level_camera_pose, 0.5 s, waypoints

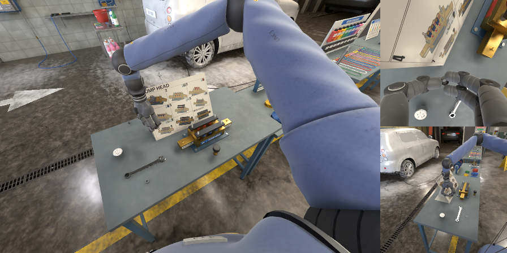R -215 579 542, 8 99 -7, 77 -11 -63, 3, tips 0 -15 158, 15 11 160, -15 10 160. Base. Head -15 46. Camera 696, 0 72 69, 100 0 0
R446645386508599493577489437003t500500500i500500500m500500500 B500500500 E500500

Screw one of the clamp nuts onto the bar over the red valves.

R466639388511599498599489490000t500504497i500496498m500496498
